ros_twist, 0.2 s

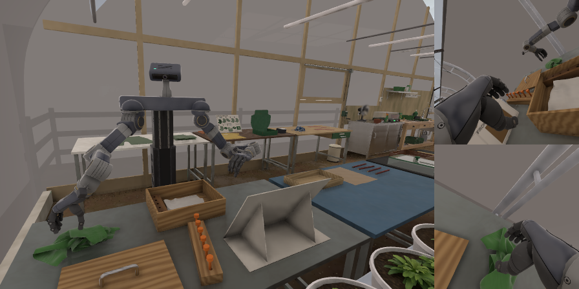R 570 -487 112, -1 0 -100, -20 -98 0, 58, tips 15 11 124, 21 83 126, 4 83 125, -13 84 121, -27 86 109. L 503 222 201, 32 -55 -77, -39 66 -64, 59, tips 15 -10 125, 21 -84 125, 4 -83 126, -13 -84 122, -27 -86 109. Base. Camera 1402 -328 589, -87 44 -23, 44 90 3

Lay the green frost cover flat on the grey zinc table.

right_twist: {linear: {x: 0.011, y: -0.030, z: -0.009}, angular: {x: -0.01, y: 0.01, z: -0.14}}
right_gripper: {position: 0.058}
right_thumb: {thumb_x: 0.000, thumb_y: 0.000, thumb_z: 0.000}
right_index: {index_x: 0.000, index_y: 0.000, index_z: 0.000}
right_middle: {middle_x: 0.000, middle_y: 0.000, middle_z: 0.000}
right_ring: {ring_x: 0.000, ring_y: 0.000, ring_z: 0.000}
right_little: {little_x: 0.000, little_y: 0.000, little_z: 0.000}
left_twist: {linear: {x: 0.000, y: 0.000, z: 0.000}, angular: {x: 0.00, y: 0.00, z: 0.00}}
left_gripper: {position: 0.059}
left_thumb: {thumb_x: 0.000, thumb_y: 0.000, thumb_z: 0.000}
left_index: {index_x: 0.000, index_y: 0.000, index_z: 0.000}
left_middle: {middle_x: 0.000, middle_y: 0.000, middle_z: 0.000}
left_ring: {ring_x: 0.000, ring_y: 0.000, ring_z: 0.000}
left_little: {little_x: 0.000, little_y: 0.000, little_z: 0.000}
cmd_vel: {linear: {x: 0.000, y: 0.000}, angular: {z: 0.00}}
